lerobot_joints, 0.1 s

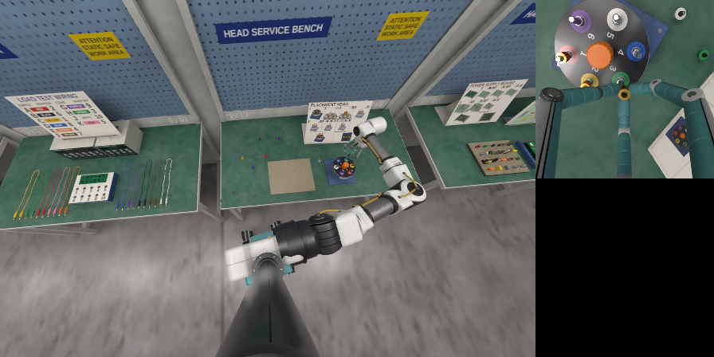R joints 18 82 -26 88 82 -81 14, 428 -677 162, 1 0 -100, 98 -22 1, 10, tips 0 -12 199, 10 6 199, -9 4 199. Torso joints 481. Base. Camera 29 -28 1180, 35 -9 -93, -26 -96 -1
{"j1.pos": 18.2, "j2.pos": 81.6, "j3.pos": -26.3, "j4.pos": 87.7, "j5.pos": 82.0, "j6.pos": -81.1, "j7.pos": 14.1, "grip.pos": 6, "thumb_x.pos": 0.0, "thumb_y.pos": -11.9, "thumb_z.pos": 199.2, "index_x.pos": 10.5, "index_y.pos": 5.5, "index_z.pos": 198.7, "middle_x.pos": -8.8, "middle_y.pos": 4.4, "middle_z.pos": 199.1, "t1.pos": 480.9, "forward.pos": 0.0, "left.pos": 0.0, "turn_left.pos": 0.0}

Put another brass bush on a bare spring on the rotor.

{"j1.pos": 17.3, "j2.pos": 81.0, "j3.pos": -26.7, "j4.pos": 86.2, "j5.pos": 81.4, "j6.pos": -79.7, "j7.pos": 12.8, "grip.pos": 0, "thumb_x.pos": 0.0, "thumb_y.pos": -4.4, "thumb_z.pos": 197.1, "index_x.pos": 2.2, "index_y.pos": -0.8, "index_z.pos": 195.1, "middle_x.pos": -0.3, "middle_y.pos": -2.8, "middle_z.pos": 195.1, "t1.pos": 480.9, "forward.pos": -0.1, "left.pos": -0.1, "turn_left.pos": 0.0}
